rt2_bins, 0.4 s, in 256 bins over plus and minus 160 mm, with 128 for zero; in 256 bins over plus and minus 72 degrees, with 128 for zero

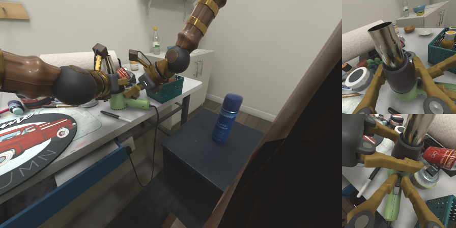R 515 -256 67, 71 40 -57, 49 -87 0, 9. L 570 -230 100, 71 -63 -31, -66 -75 0, 62. Camera 146 -65 254, 53 -61 -59, -75 -67 1

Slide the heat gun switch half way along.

0 125 126 128 128 128 128 255 128 128 128 128 128 128 121
